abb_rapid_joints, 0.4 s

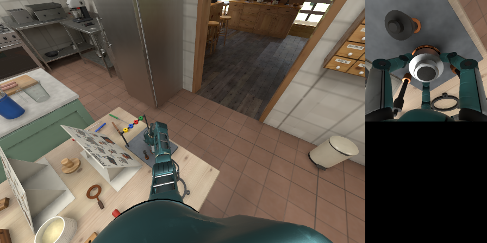R joints 14 35 54 35 -68 116, 603 -71 853, 0 -1 -100, -74 -68 0, 66, tips 0 -40 152, 35 20 152, -36 21 152. Torso joints 751. Base. Head -26 49. Camera 101 -34 1643, 59 -29 -75, -43 -90 0
MoveAbsJ [14.0,34.9,53.7,35.1,-68.1,115.8], vmax, fine, tool0;
g_MoveTo 65.6;
Set_thumb [0.0,-40.4,152.2];
Set_index [35.5,20.5,152.3];
Set_middle [-36.3,21.0,152.2];
Set_torso [750.9];
Set_base [0.0,0.0,0.0];
Set_head [-25.7,48.7];

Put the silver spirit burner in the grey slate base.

MoveAbsJ [14.0,35.2,51.4,35.6,-66.4,114.5], vmax, fine, tool0;
g_MoveTo 51.0;
Set_thumb [0.0,-27.9,149.3];
Set_index [19.5,10.5,147.4];
Set_middle [-20.3,9.0,147.2];
Set_head [-25.6,48.7];
